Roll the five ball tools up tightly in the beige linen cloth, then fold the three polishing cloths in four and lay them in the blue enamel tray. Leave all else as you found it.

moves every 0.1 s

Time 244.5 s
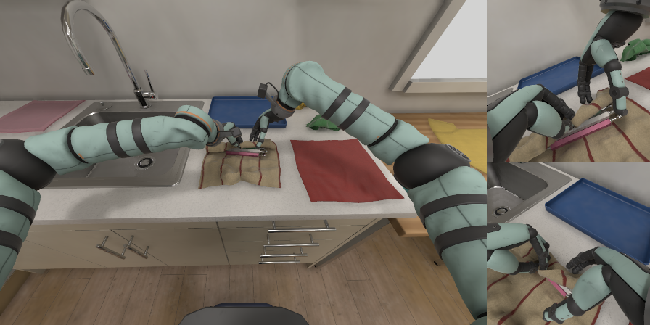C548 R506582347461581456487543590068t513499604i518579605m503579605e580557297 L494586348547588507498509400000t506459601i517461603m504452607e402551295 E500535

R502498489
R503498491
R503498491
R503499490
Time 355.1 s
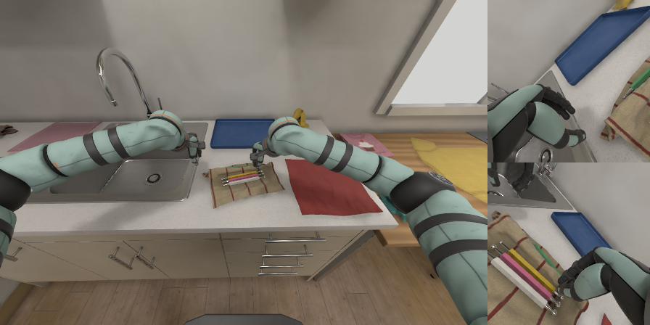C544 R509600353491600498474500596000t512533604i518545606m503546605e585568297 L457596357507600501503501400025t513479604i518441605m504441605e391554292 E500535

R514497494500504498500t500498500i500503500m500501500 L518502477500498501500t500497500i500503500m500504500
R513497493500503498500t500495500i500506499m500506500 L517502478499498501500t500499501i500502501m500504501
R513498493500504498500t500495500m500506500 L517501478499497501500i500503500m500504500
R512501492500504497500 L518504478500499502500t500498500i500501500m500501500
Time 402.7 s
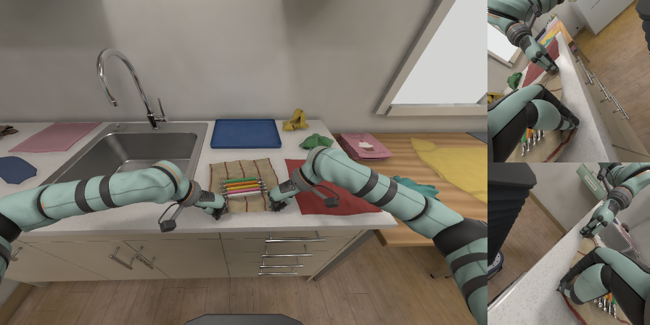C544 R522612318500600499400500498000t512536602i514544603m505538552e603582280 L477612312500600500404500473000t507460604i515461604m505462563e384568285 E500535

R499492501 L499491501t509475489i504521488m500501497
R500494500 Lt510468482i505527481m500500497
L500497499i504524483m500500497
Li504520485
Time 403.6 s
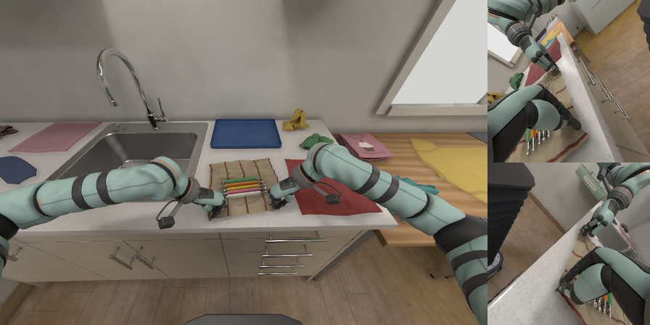C544 R522610318500600499400500498000t512536602i514544603m505538552e603580281 L476610312500600500404500473000t507454601i516468601m505459560e384566285 E500535

Li500488505m500503502
Lt504507501i500492503m500502501
Lt504505501
Lt504503501i501495502
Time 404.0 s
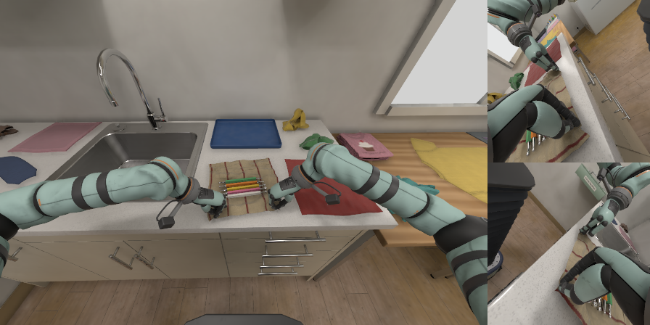C544 R522610318500600499400500498000t512536602i514544603m505538552e603580281 L476610312500600500404500473000t508459601i516464603m505463561e384566285 E500535

Lt503502501i501497502m500501498
L500498499
L499497499500499500500t503506501i501493502m500501500
L499496499500498500500t502511502i500489504m500500502
L499496499500498500500t502516502i500482505
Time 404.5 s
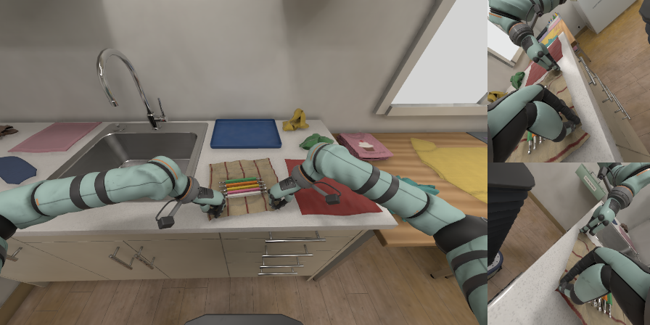C544 R522610318500600499400500498000t512536602i514544603m505538552e603580281 L476609312500600499404500471000t509465602i517457606m505464561e384566285 E500535

L499496499501498500500t502512502i499488503
L499496499501498500500t501511501i498489500m500500501
L499497499t501507501
L499498499500499500500
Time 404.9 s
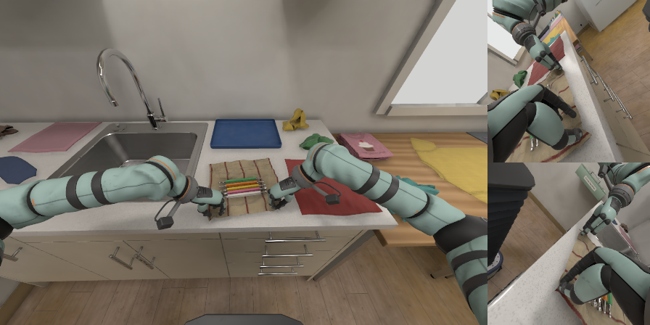C544 R522610318500600499400500498000t512536602i514544603m505538552e603580281 L476608312500600500405500469011t511477603i515444607m505464562e383565284 E500535

Lt501502501i498497499
Li498500499
L500500499t501499500
L500502499t501499500
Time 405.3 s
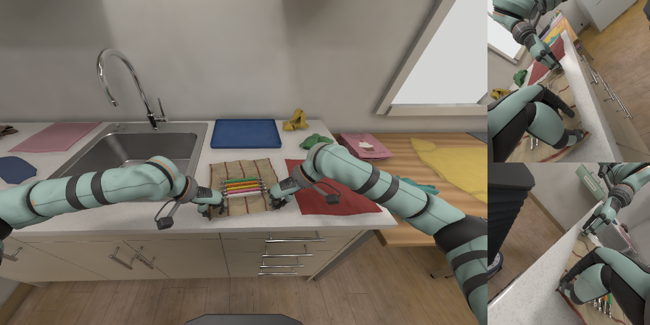C544 R522610318500600499400500498000t512536602i514544603m505538552e603580281 L476608312500600500405500468012t511478604i513444606m505464562e383565284 E500535

L501504499
L501505499
L500505499i499500500
L499503499
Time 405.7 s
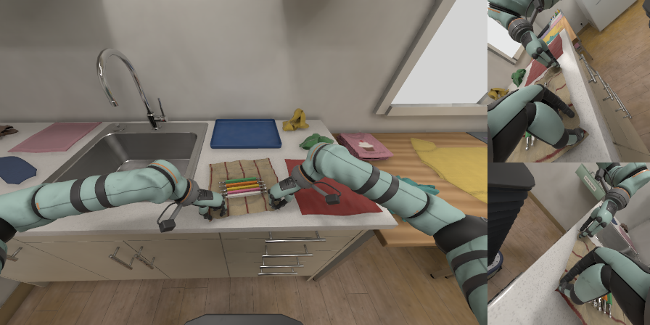C544 R522610318500600499400500498000t512536602i514544603m505538552e603580281 L476611312500600500405500468012t512478604i513444606m505464562e384567284 E500535

L500502499
L500502499
Lt501500501
hold
Li500500499
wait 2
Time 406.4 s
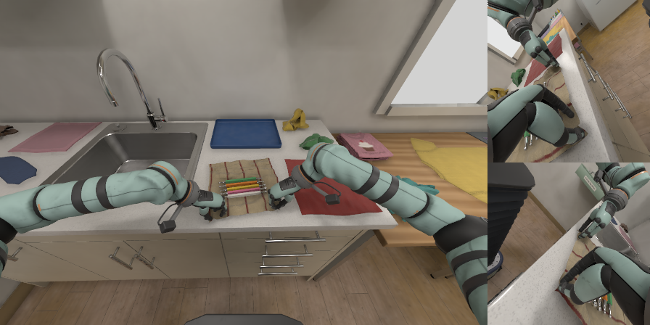C544 R522610318500600499400500498000t512536602i514544603m505538552e603581281 L476612312500600500405500468011t512478605i513444605m505464562e384568284 E500535

L500500499t500498500i500501500
L501500499t501496499i501502500
Lt501491498i501507499m500500498
L501500500t502486496i502512497m500500497
L502500500
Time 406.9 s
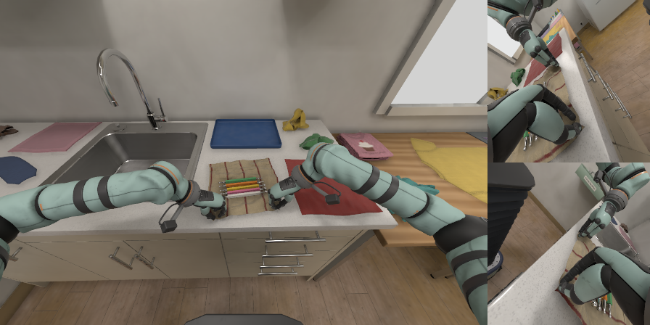C544 R522610318500600499400500498000t512536602i514544603m505538552e603580281 L476612313500600500405500468000t514467602i514453603m505463560e384568284 E500535

Lt501492497i501508497m500500497
Lt500495498
L501498499m500500497
L502498499t500494499
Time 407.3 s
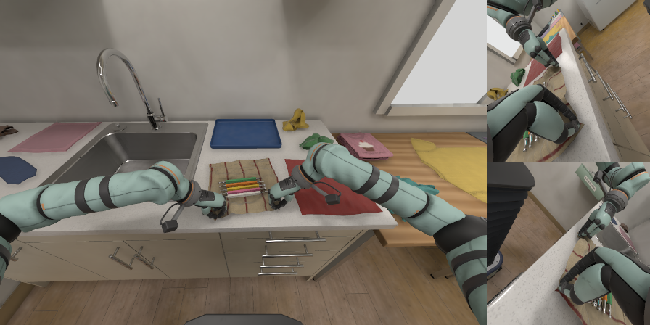C544 R522610318500600499400500498000t512536602i514544603m505538552e603580281 L477612313500600500405500468000t514466602i514454603m505463557e384568285 E500535

L502499499m500500497
Li500506498
L501499499t500494498i501507498m500500498
Lm500499498
L501499500t500493498
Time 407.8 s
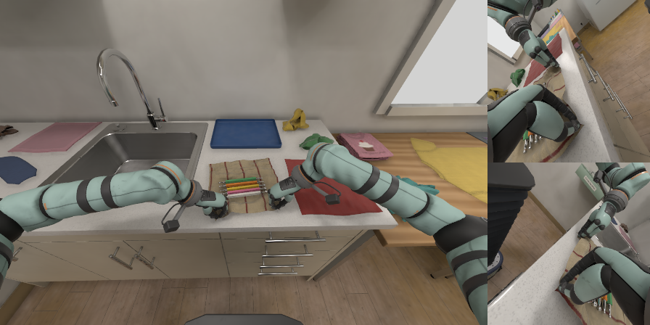C544 R522610318500600499400500498000t512536602i514544603m505538552e603580281 L477612313500600500405500468000t513465602i514454603m505463554e385568285 E500535

Li501508497
Lm500500499
hold
L500499499t501492497
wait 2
R500496500500498500500t504521490i504480489 L500496500500504500500t501490496i502510496
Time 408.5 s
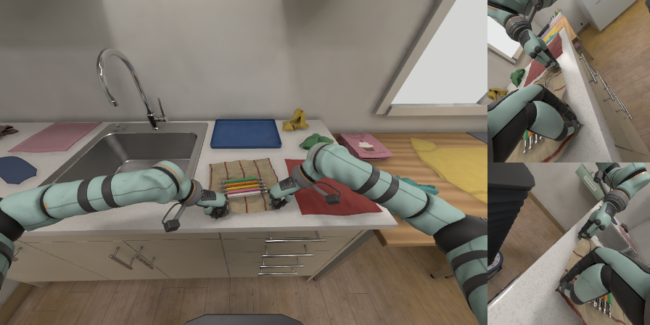C544 R522609318500600499400500498000t512536602i514544603m505538552e603581281 L477612313500600500405500469000t513465603i514454604m505462553e385568285 E500535

R500494500500495500500t503518492i503482491 L500492500500507500500i502511496
R500494500501495500500t503516493i503484492 L500491501500507500500
R499494500501495500500t503515494i502485493 L500491501500508500500
R500494501500495500500t503514494i502486493 L500491500500508500500t501489496
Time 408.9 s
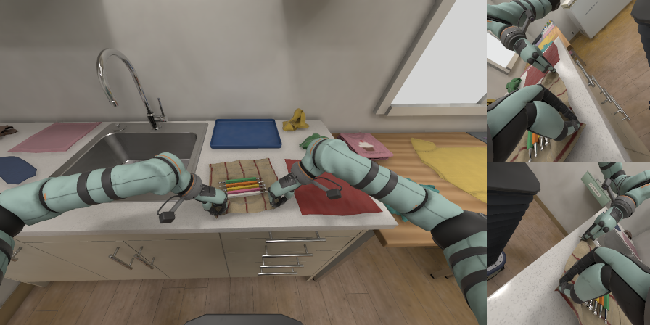C544 R522607319500600500401500490000t512536603i516544604m505538552e602579282 L477609314500600500402500481000t514465603i514454604m505463553e386566286 E500535

R500494501500495500500t503513495i501487494 L499490501500507500500i502511495
R499492502499497500500 L499490502499504500500
R499491503498499499500t503512495i499489495 L500491503498501500500i502512495
R499491504498500499500i496493496 L500491504498500499500
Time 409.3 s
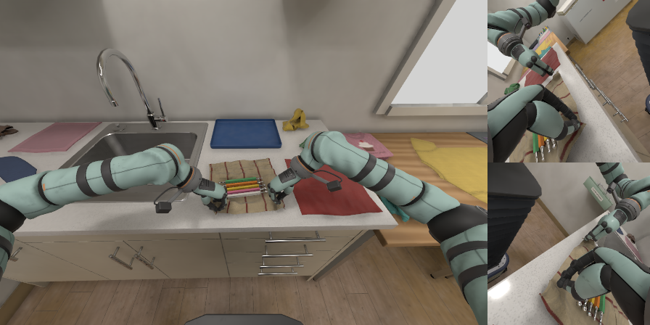C544 R522605320500600498401500486000t512543600i518536601m505538552e601577285 L477605315500600498401500486000t514465603i515454604m505463553e386564287 E500535

R499491505498500500500t503504498i498497498 L499491504498500499500
R499490505498500500500t504503499i499496498 L499492504498500500500t501488495
R499490505498500500500t503493505i497507504m500499510 L499492504498500500500
R499492506498500499500 L499492506497500500500
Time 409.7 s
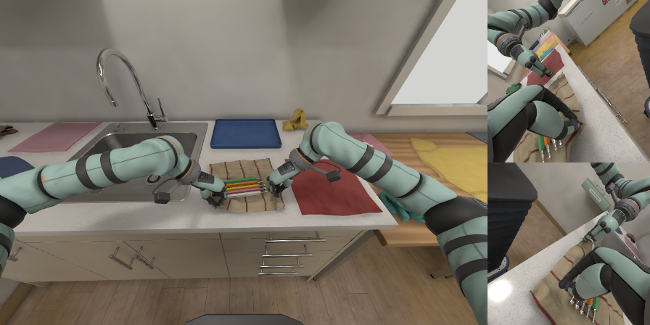C544 R521601323500600495401500486000t507543600i515538602m505537554e599574287 L477602317501600495401500486000t514465603i515454604m505463553e387562288 E500535

R499493507497500499500t506494504i499505503 L499493507497500499500
R499493508496500500500t506498501 L499494507497500499500
R499493507496500500500i500501501m500500498 L499494507497500500500
R499495504t506499501 L499495504498500500500
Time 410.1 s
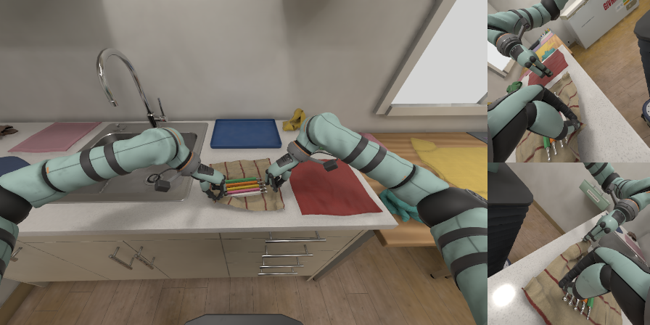C544 R521598326501599489401500486000t507541602i515539604m505537561e596571290 L476600321501599489401500486000t514465603i515454604m505463553e389561289 E500535

Rt505498501m500500497
Ri500502501m500500498
Rm500500498
Ri501502501
Li502513495
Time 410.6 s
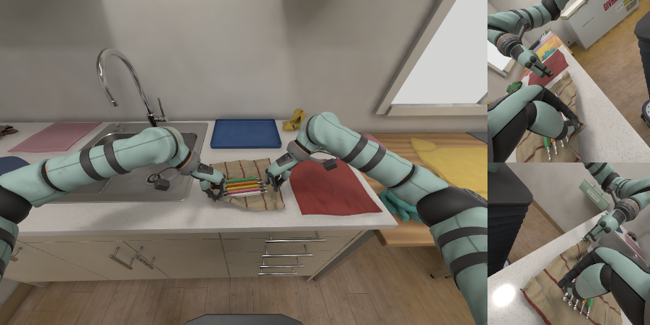C544 R521598327501599489401500486000t507540602i515539604m505537558e596571291 L476599321502599489401500486000t514465603i515454604m505463553e389561290 E500535

R501499497t504497501i501504501 L500502496502500500500t502479490i504521489
R502500495502502500500t503496501i500505501m500500502 L501505492504500501500t503475486i504525485
R503500493503503500500t503489501i500510502m500500504 L501506490504500501500i504524485
R503500492503502500500t503488502i500511503m500500504 L502507489504500501500t501506503i499495502m500500502
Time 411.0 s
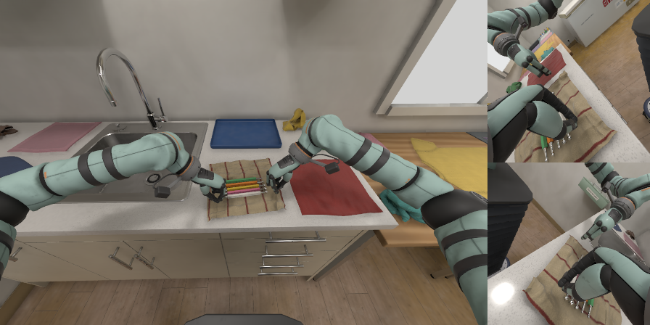C544 R521599325501600491401500488000t508538602i516541604m505536560e598572289 L477602318501600493401500486000t510461602i514457603m505463553e387562288 E500535

R503500493502502500500t503487502i500511502 L502508489505500501500t503503503i500499502m500501510
R503500494502502501500t501493501i499507500 L501508490505500500500t503501502
R503500493502502501500t501494500i498506499 L501507492503500500500i500504500
R503500493502502500500 L501507493t502490496i501510496m500500501
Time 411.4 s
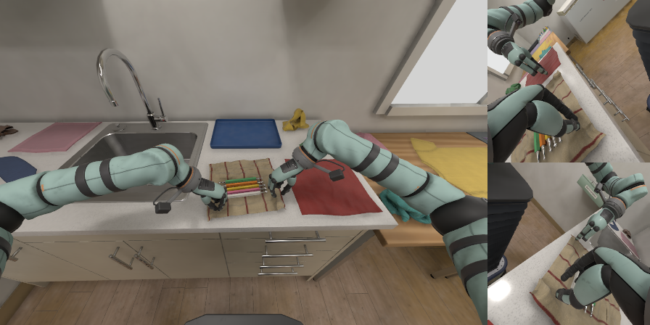C544 R523599323500600495400500491006t511526604i515553606m505536562e601573286 L477606315500600500401500486000t512465605i514455606m505464562e386564287 E500535

R502499495502502500500t501495501i498505500 L500504496t503478490i504522489m500500498
Rt501491501i499508500 Lt502484494i503515493m500500497
R500499499i499507500 L500499499t502493498i501506498m500500497
Rt501496500 Lt503497499i501502499m500500497
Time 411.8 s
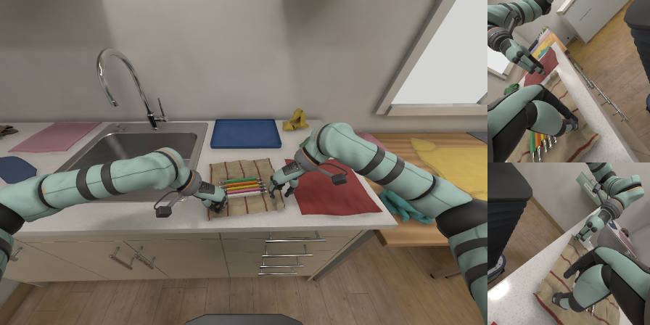C544 R523600322500600497400500493016t512519604i514560606m505536562e602573285 L477607314500600500401500486000t510463604i514457605m505464560e386565287 E500535

Lt503497498
L499496498t502500499i501500500
L498492497t501511501i499490501m500500502
L498490496t500521501i498481501m500500504
